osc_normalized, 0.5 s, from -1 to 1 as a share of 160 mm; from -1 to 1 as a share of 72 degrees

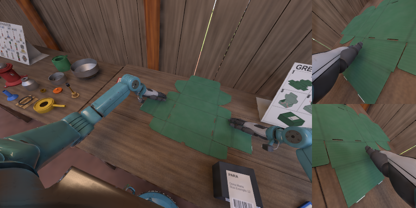R 522 -277 777, -11 5 -99, 88 47 -7, 29, tips 55 104 74, 27 143 97, 4 153 102. L 569 200 778, -12 -4 -99, -84 54 7, 29, tips 55 -104 74, 27 -143 97, 4 -153 102. Base. Head 20 50. Camera 150 25 1333, 61 22 -76, 34 -94 0

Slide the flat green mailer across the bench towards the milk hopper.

[0.000, 0.000, 0.000, 0.000, 0.000, 0.000, 0.40, 0.000, 0.000, 0.000, 0.000, 0.000, 0.000, 0.000, 0.000, 0.000, 0.000, 0.000, 0.000, 0.000, 0.000, 0.000, 0.41, 0.000, 0.000, 0.000, 0.000, 0.000, 0.000, 0.000, 0.000, 0.000, 0.000, 0.145, 0.001, 0.000, 0.000]
